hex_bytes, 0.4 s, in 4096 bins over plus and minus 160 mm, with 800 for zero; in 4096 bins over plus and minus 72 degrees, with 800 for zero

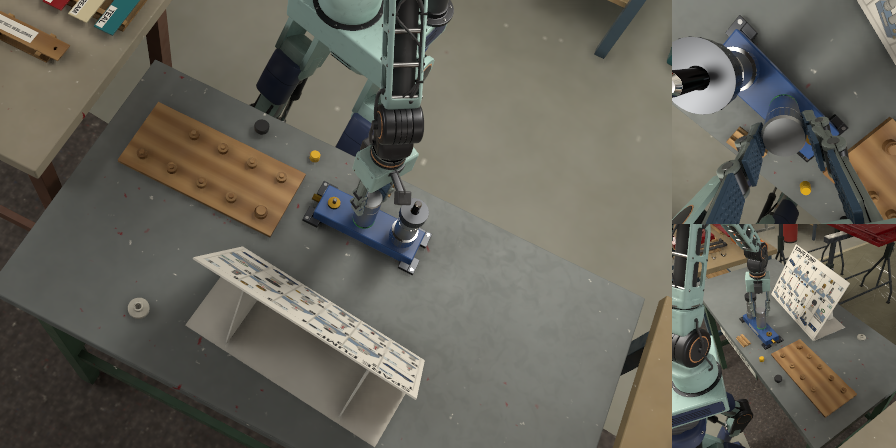R 238 1371 665, 0 100 0, -83 0 -56, 44. Base. Camera 1495, 11 91 40, 99 -12 0

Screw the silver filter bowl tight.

80080080080080081B921800800800
